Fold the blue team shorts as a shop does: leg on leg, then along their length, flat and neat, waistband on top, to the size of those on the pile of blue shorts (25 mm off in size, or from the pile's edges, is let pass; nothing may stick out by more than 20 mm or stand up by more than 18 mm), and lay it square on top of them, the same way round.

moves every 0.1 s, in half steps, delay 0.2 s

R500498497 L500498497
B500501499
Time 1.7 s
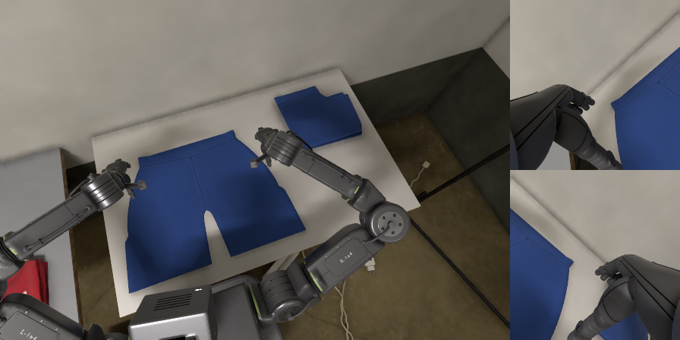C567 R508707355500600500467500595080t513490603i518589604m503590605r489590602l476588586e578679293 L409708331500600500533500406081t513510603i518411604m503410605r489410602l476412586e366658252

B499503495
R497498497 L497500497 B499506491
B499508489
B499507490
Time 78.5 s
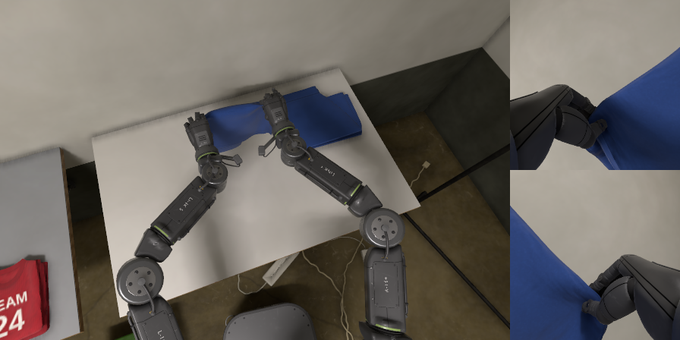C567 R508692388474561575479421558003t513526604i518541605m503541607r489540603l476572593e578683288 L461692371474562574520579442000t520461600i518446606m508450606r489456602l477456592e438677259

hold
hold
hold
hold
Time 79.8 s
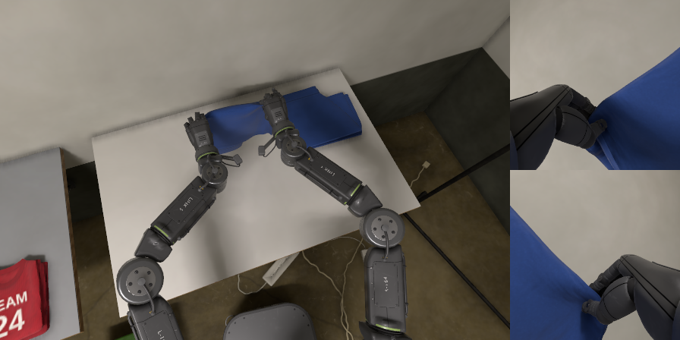C567 R508692388474561575479421558003t512526604i518541605m503541607r489540603l476572593e578683288 L461692371474562574520579441000t520461600i518446606m508450606r489456602l477456592e438677259

hold
hold
hold
hold
hold
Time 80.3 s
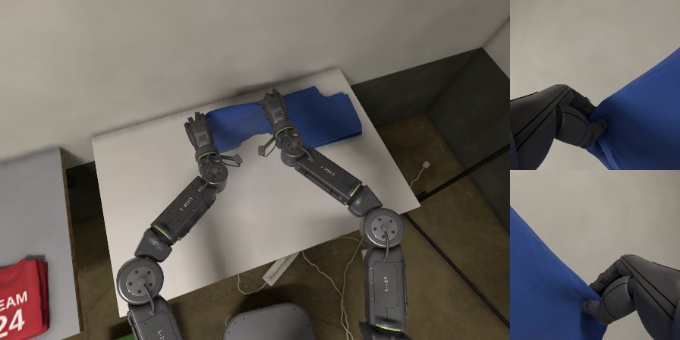C567 R508692388474561575479421558003t512526604i518541605m503541607r489540603l476572593e578683288 L461692371474562574520579441000t520461600i518446606m508450606r489456602l477456592e438677259

hold
hold
hold
hold
hold
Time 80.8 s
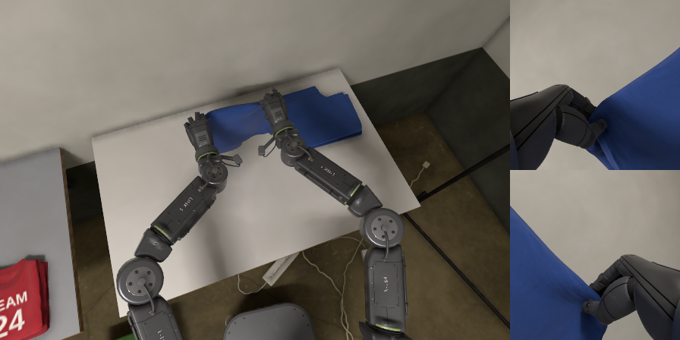C567 R508692388474561575479421558003t512526604i518541605m503541607r489540603l476572593e578683288 L461692371474562574520579441000t520461600i518446606m508450606r489456602l477456592e438677259

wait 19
B499493500
B497480500
R507496496 B495465500
R516496497 B493453500
L514494498501500501500 B493448500
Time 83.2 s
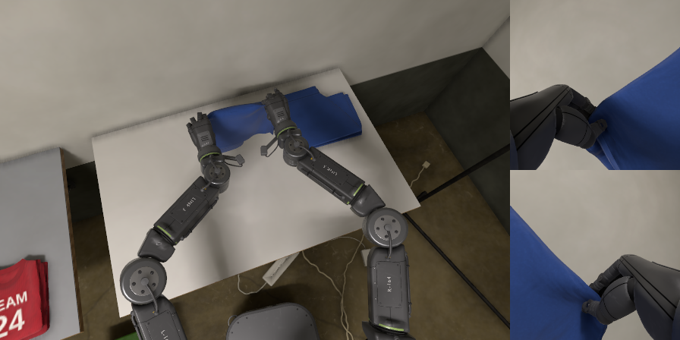C567 R512692388475561575479421558003t512526604i518541605m503541607r489540603l476572593e582683289 L465693371475562574521578442000t520461600i518446606m508450606r489456602l477456592e441677259

B493451501
B494460501
B496474500
B499489500
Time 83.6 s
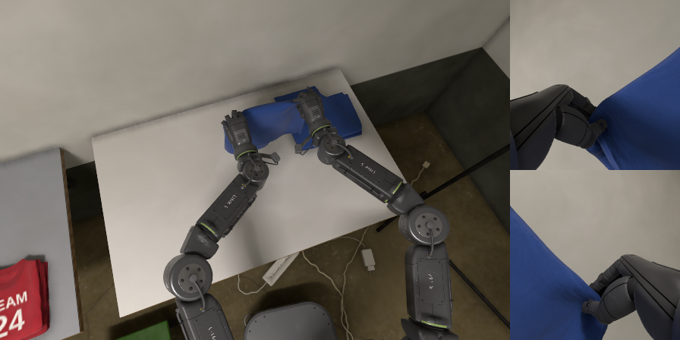C567 R536692390474561575480421558002t513526604i518541605m503541607r489540603l476572593e603683290 L490692372474562574520579442000t520461600i518446606m508450606r489456602l477456592e462677261

B504490500
B509479500
B514465500
B518454500
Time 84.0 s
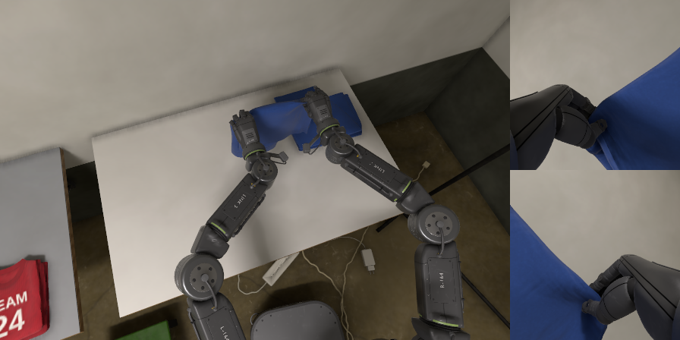C567 R540691390475561575479421557002t513526604i518541605m503541607r489540603l476572593e610683291 L493692373475562575521579442000t520461600i518446606m508450606r489456602l477456592e470677262

B520448500
B520448501
B518454501
B514464500
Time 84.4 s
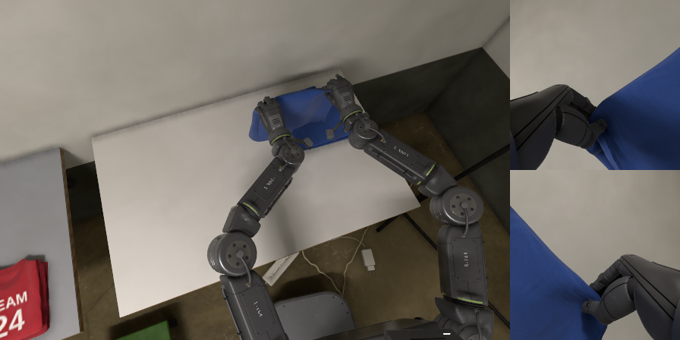C567 R561692403474561575480421558002t513526604i518541605m503541607r489540603l476572593e628684302 L514692386474562574520579442000t520461600i518446606m508450606r489456602l477456592e487677273

B509477500
B505490500
B508494500
B518489500
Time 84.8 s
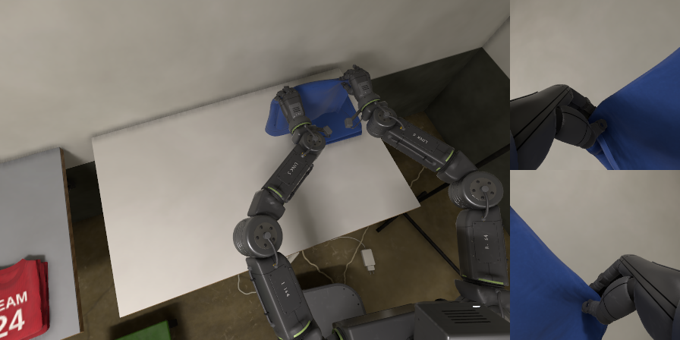C567 R573692411474561575480421558002t513526604i518541605m503541607r489540603l476572593e642683311 L526692394474562574520579442000t520461600i518446606m508450606r489456602l477456592e501677281

B529480501
B538473500
B542470500
B542471500
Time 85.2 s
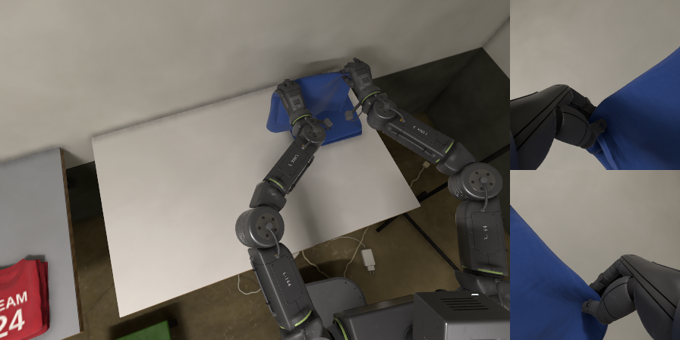C567 R576692423474561575479421558002t513526604i518541605m503541607r489540603l476572593e647684324 L530692406474562574521579442000t520461600i518446606m508450606r489456602l477456592e507677295

B537474500
B528480500
B516488501
hold
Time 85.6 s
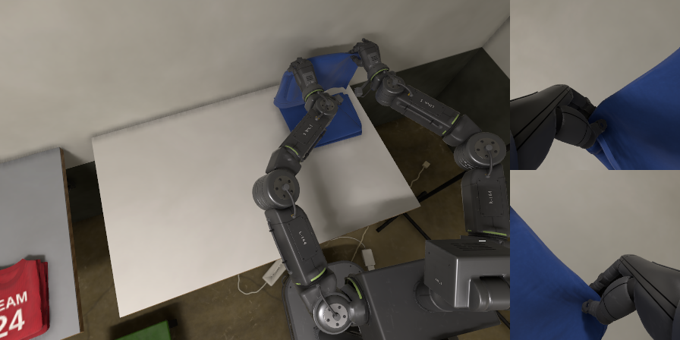C567 R585692441474561575479421558002t513526604i518541605m503541607r489540603l476572593e654683339 L538693424474562574520579442000t520461600i518446606m508450606r489456602l477456592e513677309

hold
hold
hold
hold
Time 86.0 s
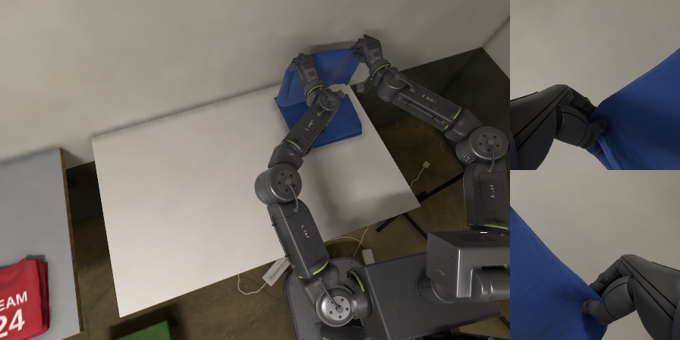C567 R585691442474561575479421557002t513526604i518541605m503541607r489540603l476572593e657683344 L539691425474561575521579442000t520461600i518446606m508450606r489456602l477456592e515676313

hold
hold
L499494493
hold
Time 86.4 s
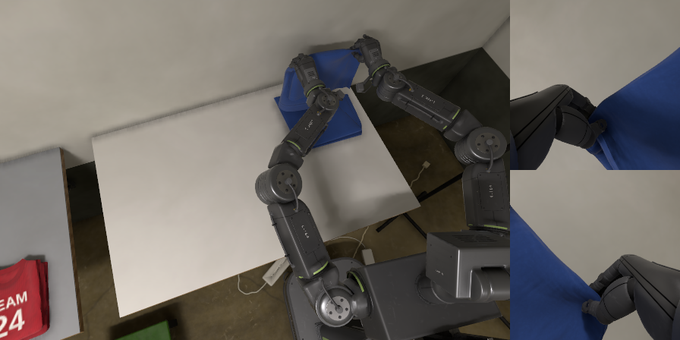C567 R585692443474561575479421558002t513526604i518541605m503541607r489540603l476572593e656683344 L539692426474562574520579442000t520461600i518446606m508450606r489456602l477456592e515677314

hold
hold
hold
hold
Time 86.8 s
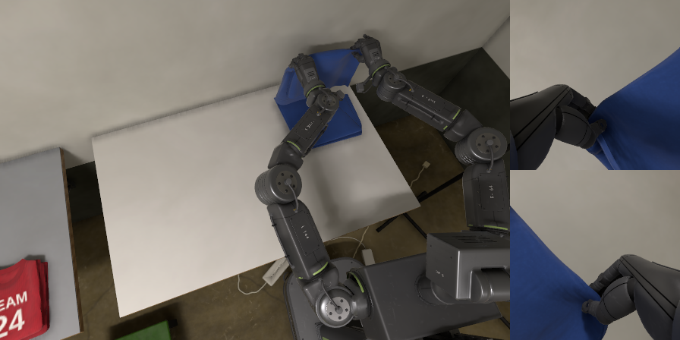C567 R585692443474561575479421558002t513526604i518541605m503541607r489540603l476572593e656683344 L539692425474562574520579442000t520461600i518446606m508450606r489456602l477456592e515677314

hold
hold
hold
hold
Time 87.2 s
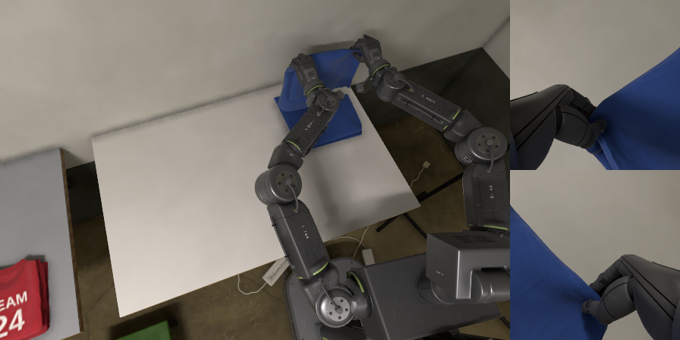C567 R585692443474561575479421558002t513526604i518541605m503541607r489540603l476572593e656683344 L539692425474562574520579442000t520461600i518446606m508450606r489456602l477456592e515677314

hold
hold
hold
hold
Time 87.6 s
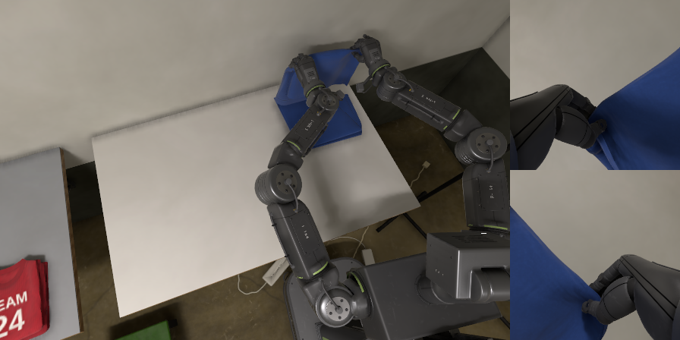C567 R585692443474561575479421558002t513526604i518541605m503541607r489540603l476572593e656683344 L539692425474562574520579442000t520461600i518446606m508450606r489456602l477456592e515677314

hold
hold
hold
hold
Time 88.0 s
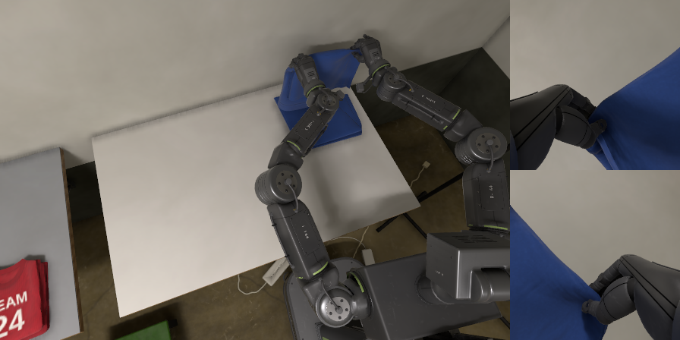C567 R585692443474561575479421558002t513526604i518541605m503541607r489540603l476572593e656683344 L539692425474562574520579442000t520461600i518446606m508450606r489456602l477456592e515677314

hold
hold
hold
hold
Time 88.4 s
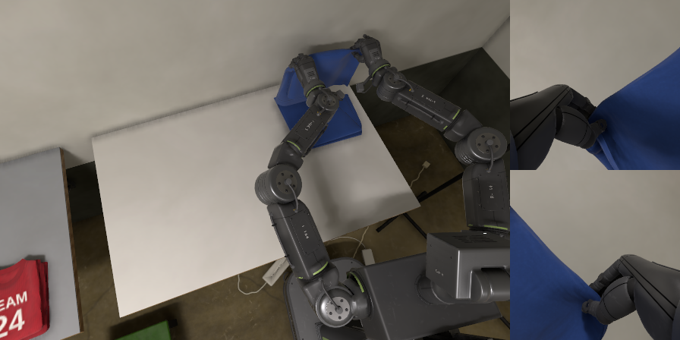C567 R585692443474561575479421558002t513526604i518541605m503541607r489540603l476572593e656683344 L539692425474562574520579442000t520461600i518446606m508450606r489456602l477456592e515677314

hold
hold
hold
hold
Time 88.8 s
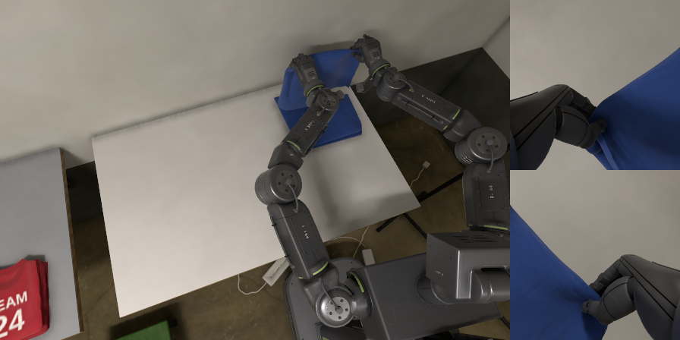C567 R585692443474561575479421558002t513526604i518541605m503541607r489540603l476572593e656683344 L539692425474562574520579442000t520461600i518446606m508450606r489456602l477456592e515677314

hold
hold
hold
hold
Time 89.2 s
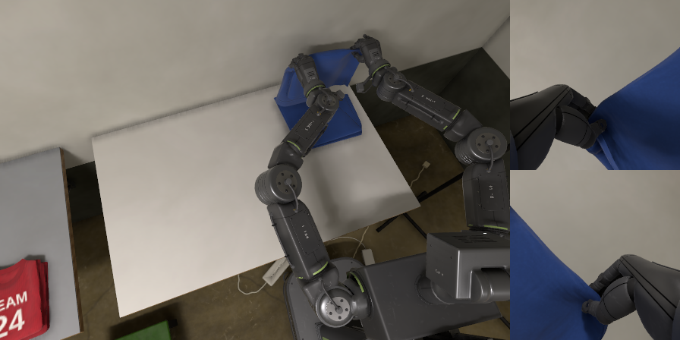C567 R585692443474561575479421558002t513526604i518541605m503541607r489540603l476572593e656683344 L539692425474562574520579442000t520461600i518446606m508450606r489456602l477456592e515677314

hold
hold
hold
hold
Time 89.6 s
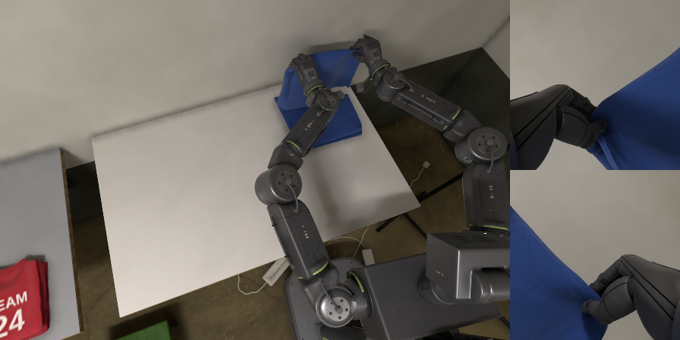C567 R585692443474561575479421558002t513526604i518541605m503541607r489540603l476572593e656683344 L539692425474562574520579442000t520461600i518446606m508450606r489456602l477456592e515677314

hold
hold
hold
hold
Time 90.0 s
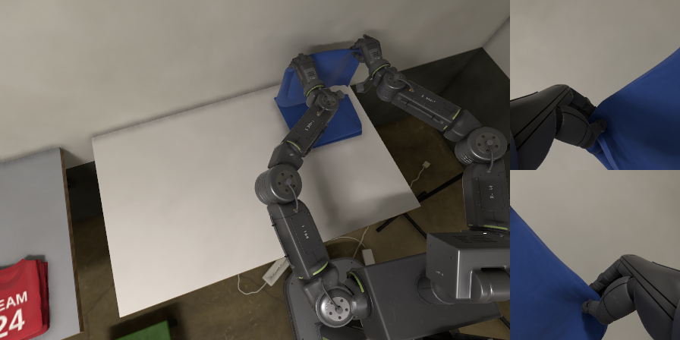C567 R585692443474561575479421558002t513526604i518541605m503541607r489540603l476572593e656683344 L539692425474562574520579442000t520461600i518446606m508450606r489456602l477456592e515677314

hold
hold
L500498497
R500498500 L500498500
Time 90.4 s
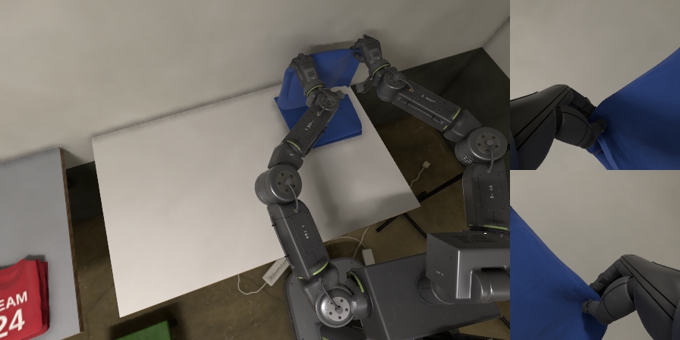C567 R585692443474561575479421558002t513526604i518541605m503541607r489540603l476572593e656683344 L539692425474562574520579442000t520461600i518446606m508450606r489456602l477456592e515677314

R501498504501500501500 L501498504503500500500
R502498509503500500500 L501498507
R501498513504500502500 L501498513504500502500
R501498516504500502500 L501498516504500502500
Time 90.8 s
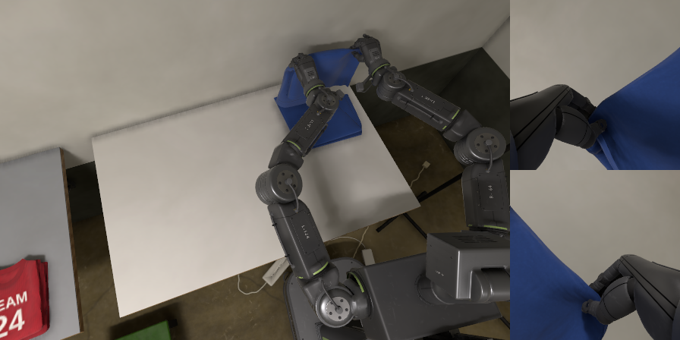C567 R585692444474561575479421557002t513526604i518541605m503541607r489540603l476572593e655684344 L539692427474561575520579442000t520461600i518446606m508450606r489456602l477456592e516677314

R499500520506500503500 L500500521506500503500
R502500523507502502500 L500500521507500502500
R499500523507502502500 L500500524507500502500
R500500521506502503500 L499502523507500502500
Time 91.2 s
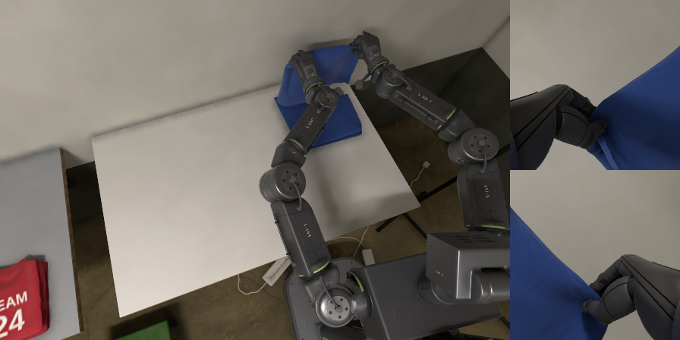C567 R585692448473558577480419555002t513526604i518541605m503541607r489540603l476572593e651687345 L539693431473559576519581444000t520461600i518446606m508450606r489456602l477456592e519680316

R499500520506500503500 L498504521507500502500
R498502518506500503500 L496502517507500502500
R496502517 L495504515507500502500
R495506515504502502500 L493506517
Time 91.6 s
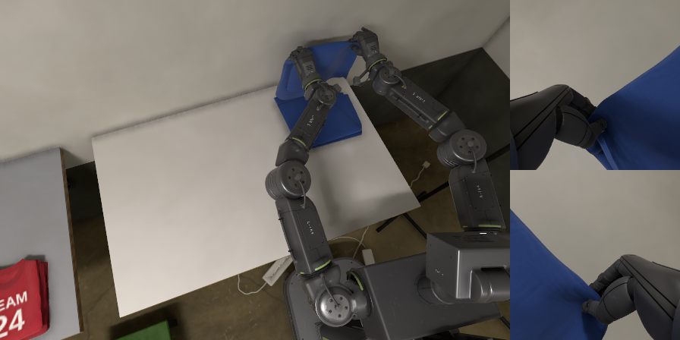C567 R585692452473556578482417553002t513526604i518541605m503541607r489540603l476572593e647690345 L538693435473556578519583447000t520461600i518446606m508450606r489456602l477456592e522682318

R494510514504500502500 L493512517504500502500
R494516514504500502500 L495518515
R495516510504500502500 L494522511503500500500
R497524503e427526485 L495524507503500500500
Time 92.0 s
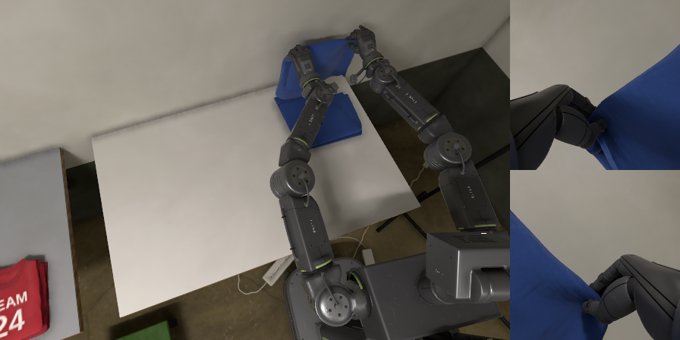C567 R584694456472554580482416551002t513526604i518541605m503541607r489540603l476572593e639693345 L537695439472554580518584449000t520461600i518446606m508450606r489456602l477456592e526686320

R500528497 L499524501e514518506
R503528492 L502522496
R508524488 L502522490
R509526483 L503524489
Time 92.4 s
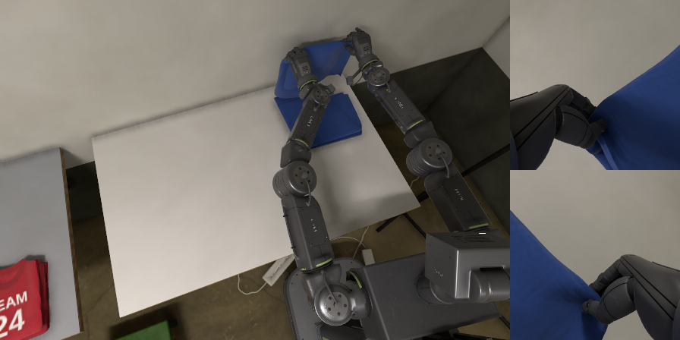C567 R583699459472553580483415550002t513526604i518541605m503541607r489540603l476572593e628698343 L536700441472553580517585450000t520461600i518446606m508450606r489456602l477456592e528690322

R507526481 L504526486
R507524481499500499500e536520507 L504524486e499510501
R505522482 L504524486e499510501
R505522482 L504522486e496512498
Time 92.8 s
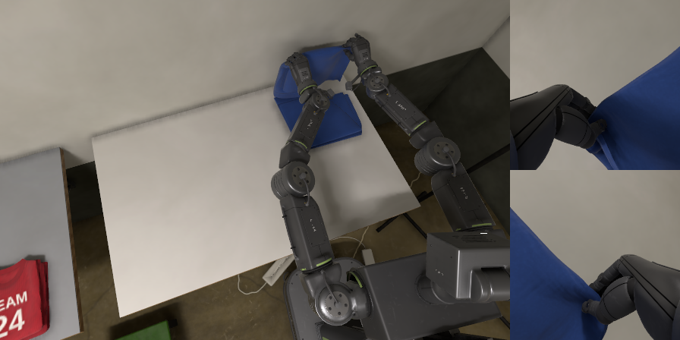C567 R584704457472552580483415550002t513526604i518541605m503541607r489540603l476572593e636700345 L537705439472553580517585450000t520461600i518446606m508450606r489456602l477456592e527691321

R505520482 L505522485
R505520482 L504522483
R505520482 L504522483499500499500
R507520481497500500500 L504522483
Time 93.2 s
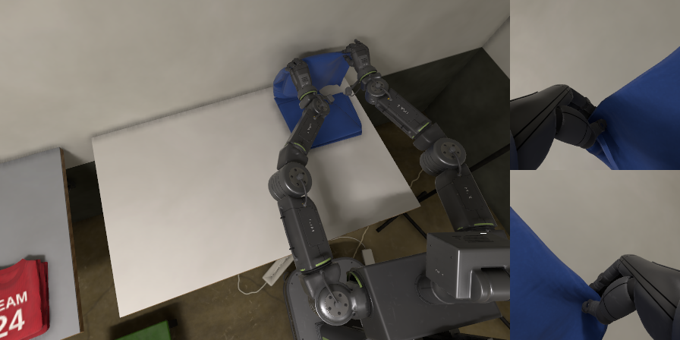C567 R584709455473553580483415550002t513526604i518541605m503541607r489540603l476572593e642703346 L538709437472553580517585450000t520461600i518446606m508450606r489456602l477456592e525692321

R505518482 L505518485497500500500
R505516485 L505514485
R504512486 L502510487
R502508487 L503510489
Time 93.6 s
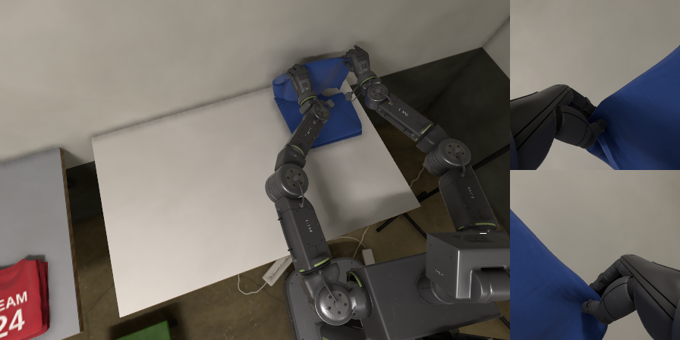C567 R585713453473554580483416551002t513526604i518541605m503541607r489540603l476572593e647705346 L539713435472554579518584449000t520461600i518446606m508450606r489456602l477456592e523693321

R502504490 L500506492
R502502493 L502502493
L500500494
hold
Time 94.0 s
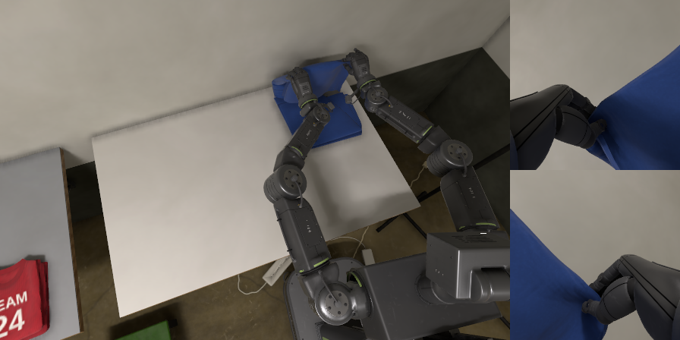C567 R586715451473554579482416551002t513526604i518541605m503541607r489540603l476572593e649707346 L539715434472554579518584449000t520461600i518446606m508450606r489456603l477456592e522694320

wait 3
R500496494
hold
L500496497
R502494496 L500494497
R500492497 L500492497
R499488499 L500490500
R499484499 L500486500
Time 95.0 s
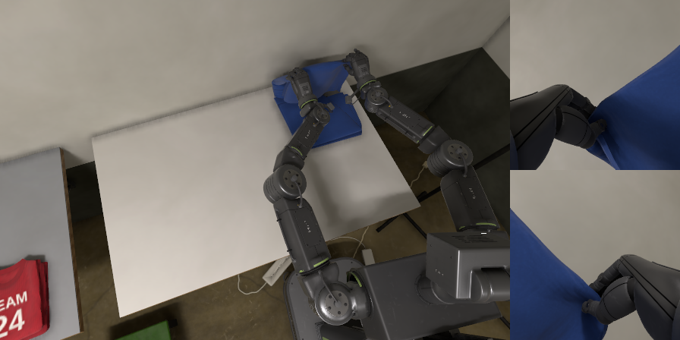C567 R586715451473554579482416551002t513526604i518541605m503541607r489540603l476572593e650707346 L539715434472554579518584448000t520461600i518446606m508450606r489456603l477456592e522694320

R500482500499500499500 L499482501
R500478500 L499478501499500499500
R500474500 L499474501
R499472499 L499472499
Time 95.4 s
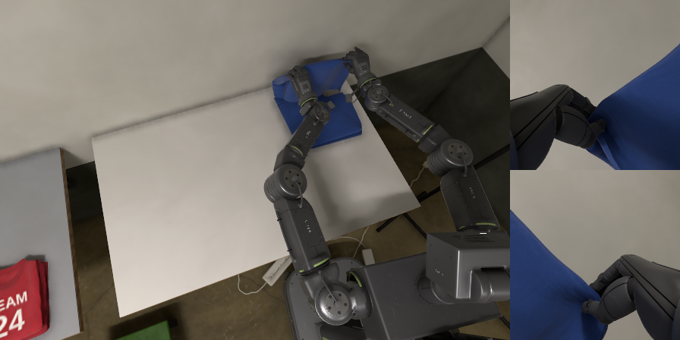C567 R585713452473555579482416552002t513526604i518541605m503541607r489540603l476572593e649705346 L539714434472555579518584448000t520461600i518446606m508450606r489456602l477456592e522693320

R500470497 L499472499e508486500
R500470497497500500500 L500472497
R502470496 L500470497500500500500
R502470493 L502470493499500499500
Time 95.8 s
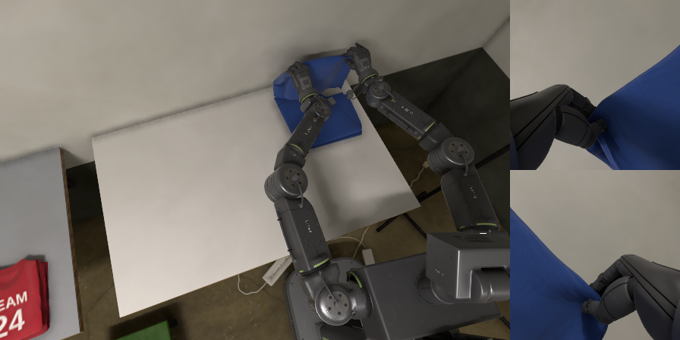C567 R585709452473555579482417552002t513526604i518541605m503541607r489540603l476572593e648703346 L538709435473555579518583448000t520461600i518446606m508450606r489456602l477456592e522691320

R504470486499500499500 L502470487
R505472482 L505472482499500499500
R508478479497500500500 L505476479497500500500
R508486476497500500500e520478498 L507486475
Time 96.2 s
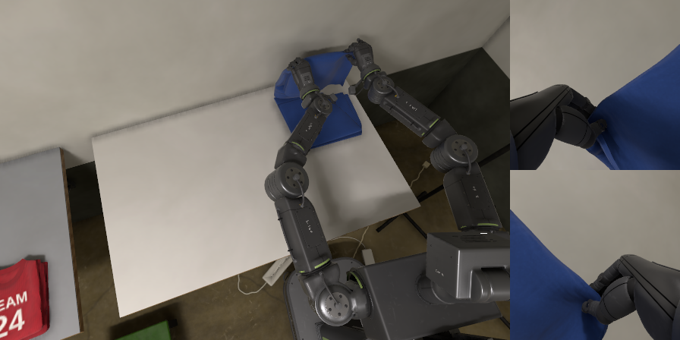C567 R585704452473556578482417553002t513526604i518541605m503541607r489540603l476572593e648699346 L539705435473556578519583447000t520461600i518446606m508450606r489456602l477456592e522688319

R508494474496500498500e524482497 L507494475496500498500
R509500471496500498500e526488498 L508500474
R510504469494500497500 L509504471496500498500
R511506471 L509506471496500498500
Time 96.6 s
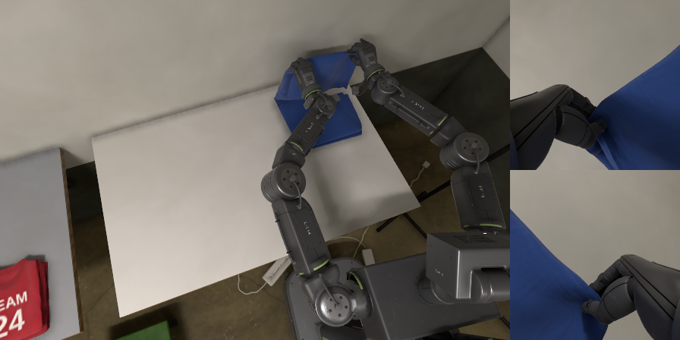C567 R586701448473558577481418555002t513526604i518541605m503541607r489540603l476572593e653695346 L540702431473558577519582445000t520461600i518446606m508450606r489456602l477456592e519685318

R510506472494500497500 L509506471494500497500
R510508472493498498500 L509508471494500497500e492490494
R507508472493498498500 L509508471494500497500
R509510471493500498500 L508510474493500498500
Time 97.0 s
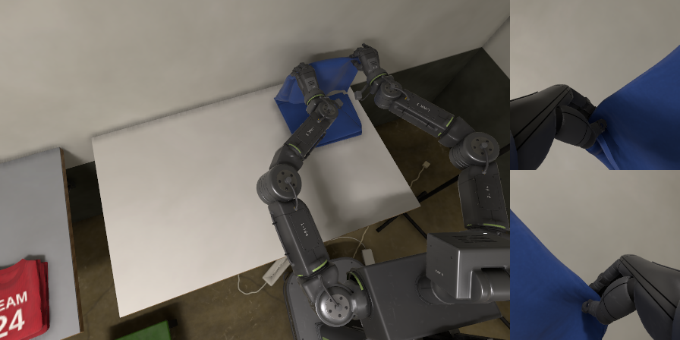C567 R588703444474560575480420557002t513526604i518541605m503541607r489540603l476572593e659693345 L542703426474560575520580443000t520461600i518446606m508450606r489456602l477456592e516684316

R507510472 L507510475
R508512474494500497500 L507510475494500497500
R507512475493500498500 L507512475494500497500r500502500
R510512475493500498500 L507512475494500497500
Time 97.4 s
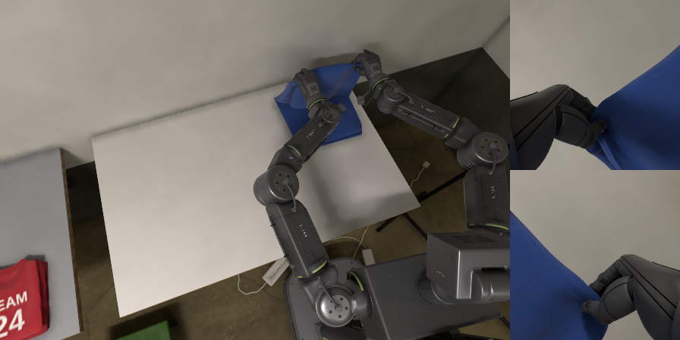C567 R590705439475564573479423560002t513526604i518541605m503541607r489540603l476572593e664692344 L543706422475564573521577440000t520461600i518446606m508450606r489456602l477456592e514682315

R508512476 L507514475494498500500
R508514476496500498500 L507514475494498500500
R507516478494500497500e510494496 L507514478496500498500
R507516478494500497500 L507514478496500498500
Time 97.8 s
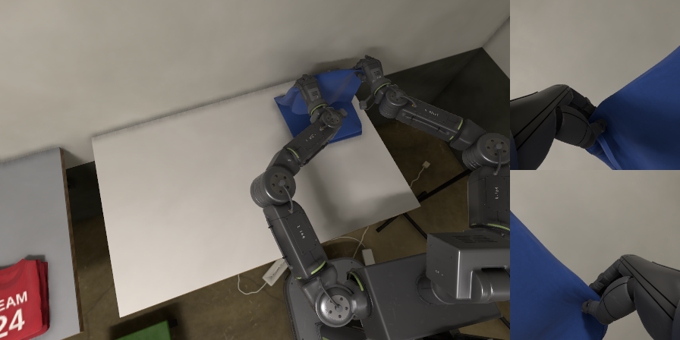C567 R591708434476567570478425563002t513526604i518541605m503541607r489540603l476572593e669692343 L545709417476567570522575437000t520461600i518446606m508450606r489457603l477456592e512682314

R505514479496500498500 L507514481496500498500
R507514481496500498500 L505514482496500498500
R507512483 L507514483
R504510486497500500500 L505512485497500497500e500500500
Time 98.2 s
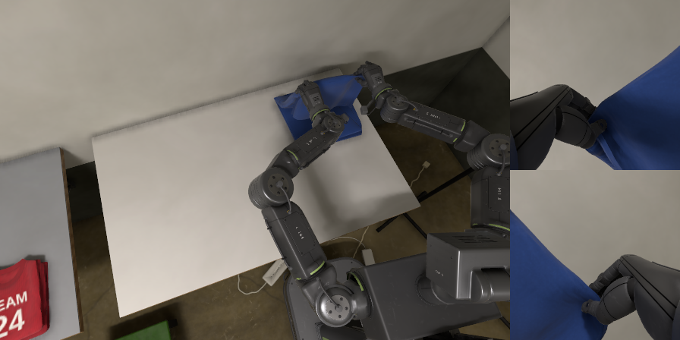C567 R592711431477569569477427565002t513526604i518541605m503541607r489539603l476572593e670692343 L546711414476569569523573435000t520461600i518446606m508450606r489457603l477456592e511682313

R502508487497500500500 L502508487
R502506490497500500500 L502504490499500499500
L500502494
R502502496 L500500494
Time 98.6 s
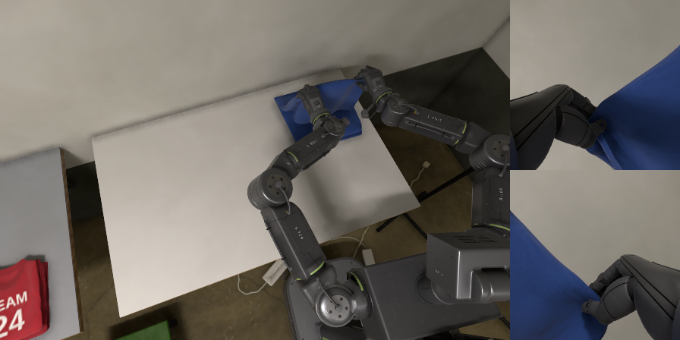C567 R593713429477570567477429566002t513526604i518541605m503541607r489539603l476572593e672692342 L547714412477570567523571434000t520461600i518446606m508450606r489457603l477456592e510682313

hold
hold
L500498497
hold
